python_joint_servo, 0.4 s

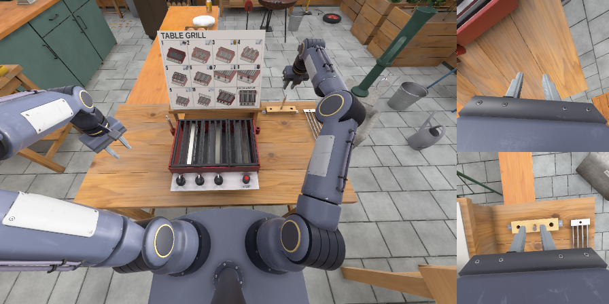R joints 10 61 18 28 -35 72 -3, 742 -316 992, 34 0 -94, 1 -100 0, 27. L joints 5 4 -15 106 -20 64 -137, 361 380 1011, 0 0 -100, -83 56 0, 37. Torso joints 505. Base. Camera 42 -1 1504, 53 -1 -85, -2 -100 0
right.servo_j([0.168, 1.063, 0.306, 0.485, -0.602, 1.249, -0.050])
right.gripper.move(0.027)
left.servo_j([0.089, 0.071, -0.267, 1.854, -0.343, 1.115, -2.384])
left.gripper.move(0.037)
torso.move(0.505)
base.move(0.000, 0.000, 0.000)

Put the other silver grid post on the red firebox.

right.servo_j([0.201, 1.074, 0.296, 0.572, -0.602, 1.153, -0.031])
